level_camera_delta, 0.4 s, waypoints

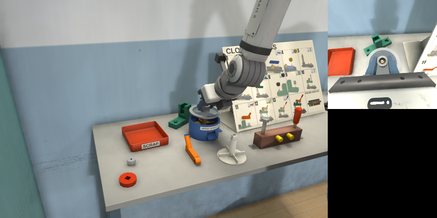R 132 305 716, -28 69 67, 92 0 38, 28. Camera 408, 0 40 91, 100 0 0

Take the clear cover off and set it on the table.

R490460480500500500495
